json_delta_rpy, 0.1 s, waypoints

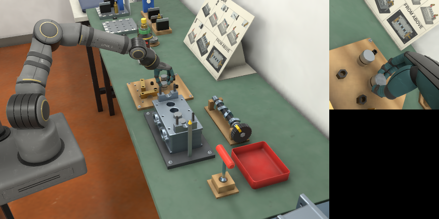R 587 147 34, 0 0 -100, 100 1 0, 22, tips 13 23 105, 20 57 106, 5 56 106. Base. Camera 54 -957 784, 35 73 -59, 89 -46 -4

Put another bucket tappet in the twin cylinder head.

{"arm": {"position": {"x": -5.9, "y": -18.4, "z": 51.8}, "rotation": {"roll": 1.3, "pitch": -5.2, "yaw": -0.8}, "grip": 0.08, "thumb": {"thumb_x": 0.7, "thumb_y": 11.1, "thumb_z": -2.8}, "index": {"index_x": -0.8, "index_y": -5.6, "index_z": -1.5}, "middle": {"middle_x": 0.1, "middle_y": -7.0, "middle_z": -2.0}}, "base": {"forward": -1.0, "left": -0.7, "turn_left": 0.0}}
